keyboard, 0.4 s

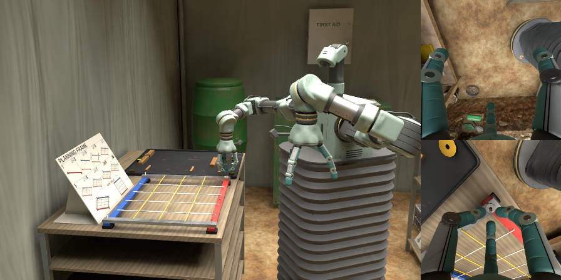R 64 665 1961, 0 100 -1, 20 0 -98, 20, tips 0 -18 147, 16 9 147, -16 9 146. L 261 416 1176, 0 100 0, -30 0 95, 142, tips 0 82 147, 71 -41 147, -71 -41 147. Base. Camera 743, 0 26 97, 100 2 0

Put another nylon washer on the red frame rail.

R> d10 r8 w65 q11 z7 thumb 0 -4 0 index 3 2 0 middle -3 2 0
